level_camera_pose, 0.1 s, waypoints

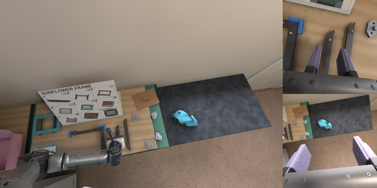R 416 260 -10, -3 85 53, 98 -8 18, 94. L -155 853 57, -11 79 61, 98 0 18, 36. Base. Head 10 68. Camera 933, 0 93 37, 100 0 0
R604565247497585553598492518094 L461713264489579561598500518036 B500500500 E500500

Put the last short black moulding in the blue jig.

L461714264 B500501500 E499500
